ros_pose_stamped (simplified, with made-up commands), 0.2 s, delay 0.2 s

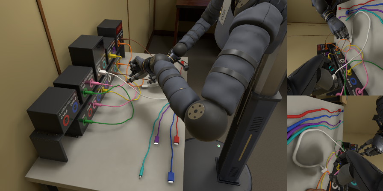R 406 -87 59, 77 2 -63, -1 100 2, 16, tips 15 25 124, 16 69 125, 6 44 74, -10 40 66, -22 40 59. L 465 92 179, 75 -1 -66, 0 100 -1, 18, tips 15 -24 124, 16 -70 126, 6 -44 74, -10 -40 66, -21 -39 59. Base. Camera 266 829 673, 15 -78 -61, -98 -18 0
right_pose: {position: {x: 0.4056, y: -0.0871, z: 0.0591}, orientation: {x: 0.000, y: 0.904, z: 0.010, w: 0.427}}
right_gripper: {position: 0.0161}
right_thumb: {thumb_x: 0.0151, thumb_y: 0.0252, thumb_z: 0.1239}
right_index: {index_x: 0.0155, index_y: 0.0689, index_z: 0.1251}
right_middle: {middle_x: 0.0063, middle_y: 0.0436, middle_z: 0.0742}
right_ring: {ring_x: -0.0097, ring_y: 0.0402, ring_z: 0.0659}
right_little: {little_x: -0.0216, little_y: 0.0395, little_z: 0.0591}
left_pose: {position: {x: 0.4646, y: 0.0916, z: 0.1790}, orientation: {x: 0.000, y: 0.910, z: -0.003, w: 0.414}}
left_gripper: {position: 0.0177}
left_thumb: {thumb_x: 0.0149, thumb_y: -0.0241, thumb_z: 0.1242}
left_index: {index_x: 0.0155, index_y: -0.0698, index_z: 0.1259}
left_middle: {middle_x: 0.0064, middle_y: -0.0436, middle_z: 0.0742}
left_ring: {ring_x: -0.0097, ring_y: -0.0402, ring_z: 0.0659}
left_little: {little_x: -0.0210, little_y: -0.0391, little_z: 0.0591}
base: {forward: 0.0000, left: 0.0000, turn_left: 0.000}

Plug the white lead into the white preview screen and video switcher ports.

right_pose: {position: {x: 0.4098, y: -0.0935, z: 0.0485}, orientation: {x: 0.005, y: 0.911, z: 0.114, w: 0.395}}
right_gripper: {position: 0.0128}
right_thumb: {thumb_x: 0.0149, thumb_y: 0.0278, thumb_z: 0.1241}
right_index: {index_x: 0.0159, index_y: 0.0666, index_z: 0.1246}
right_middle: {middle_x: 0.0060, middle_y: 0.0435, middle_z: 0.0744}
right_ring: {ring_x: -0.0107, ring_y: 0.0402, ring_z: 0.0657}
right_little: {little_x: -0.0215, little_y: 0.0395, little_z: 0.0588}
left_pose: {position: {x: 0.4647, y: 0.0915, z: 0.1790}, orientation: {x: 0.000, y: 0.910, z: -0.003, w: 0.414}}
left_thumb: {thumb_x: 0.0150, thumb_y: -0.0237, thumb_z: 0.1242}
left_index: {index_x: 0.0154, index_y: -0.0701, index_z: 0.1258}
left_middle: {middle_x: 0.0063, middle_y: -0.0437, middle_z: 0.0744}
left_ring: {ring_x: -0.0098, ring_y: -0.0402, ring_z: 0.0660}
left_little: {little_x: -0.0206, little_y: -0.0391, little_z: 0.0592}
base: {forward: 0.0001, left: 0.0000, turn_left: 0.000}
